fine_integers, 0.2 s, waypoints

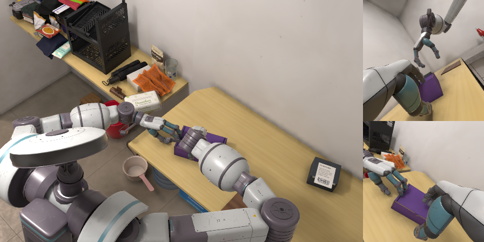R 612 -94 1042, 5 1 -100, 96 26 5, 75, tips 21 10 153, 30 106 154, 6 105 155. L 645 57 953, 19 -70 -69, -18 67 -72, 63, tips 21 -17 153, 30 -101 155, 6 -101 155. Base. Camera -294 -599 2486, 53 34 -77, 57 -82 3
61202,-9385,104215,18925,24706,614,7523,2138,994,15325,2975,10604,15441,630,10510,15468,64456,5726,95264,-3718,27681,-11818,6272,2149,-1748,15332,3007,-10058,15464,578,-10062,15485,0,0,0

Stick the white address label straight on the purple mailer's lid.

62656,-12127,107615,18972,24774,432,7485,2128,1050,15323,2972,10609,15443,546,10626,15442,64488,5647,94339,-3902,27853,-11508,4764,2138,-1764,15333,2907,-8958,15364,578,-9062,15385,-16,-16,-1
